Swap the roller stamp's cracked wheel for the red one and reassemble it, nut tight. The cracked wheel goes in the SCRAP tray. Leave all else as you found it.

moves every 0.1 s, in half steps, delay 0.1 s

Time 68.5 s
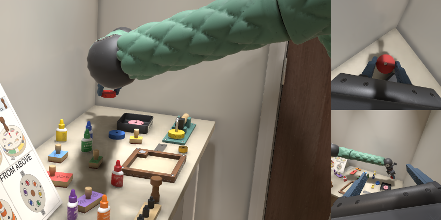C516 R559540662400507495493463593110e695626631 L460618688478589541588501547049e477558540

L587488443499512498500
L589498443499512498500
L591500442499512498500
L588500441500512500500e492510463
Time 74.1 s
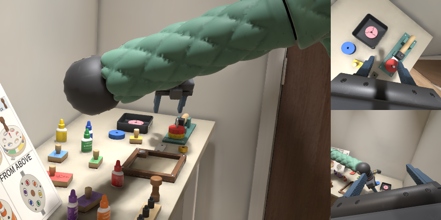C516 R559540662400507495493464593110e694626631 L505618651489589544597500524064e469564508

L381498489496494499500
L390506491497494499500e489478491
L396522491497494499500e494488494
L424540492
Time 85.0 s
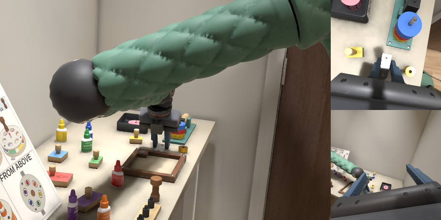C516 R559540662400507495493463593110e694626631 L505640631509591540597500478025e467563490

hold
L501490497
L501476497
L503452501
L504428507
L509412516
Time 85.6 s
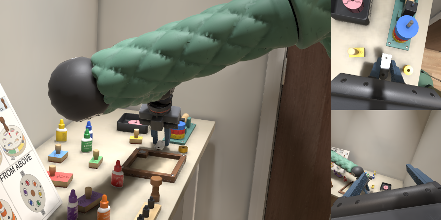C516 R558540662400507495493463593110e694626631 L505636631509591540597500478025e466561490

L517410533
L527426552e495480564
L533448571
L540472582
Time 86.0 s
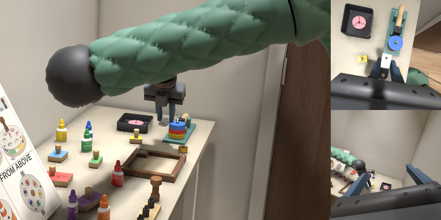C516 R559539662400507495493463593110e694626631 L508620637509591540597500478025e465556496

L542488585
L539504578500500500500
L532518563
L520524538
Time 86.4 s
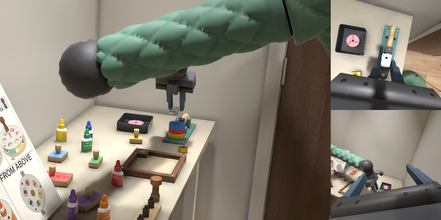C516 R559540662400507495493464593110e694626631 L515617654509591539597500478025e468558514

L509516514
L500506500
hold
hold
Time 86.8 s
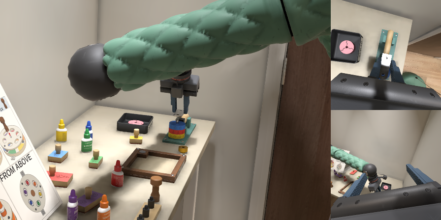C516 R559540662400507495493463593110e694626631 L518621659509591540597500478025e470560519

hold
hold
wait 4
L501498496
L501502497500502500500
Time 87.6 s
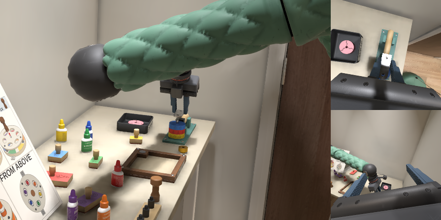C516 R559540662400507495493463593110e694626631 L518621659509591540597500478025e470560519

L501504497
L501506497
L501508497
L501510497
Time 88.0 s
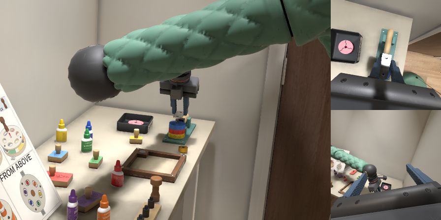C516 R559540662400507495493463593110e694626631 L518622659510591539597500477025e470561519

L501510497
L501508497
L501508497
L501508497
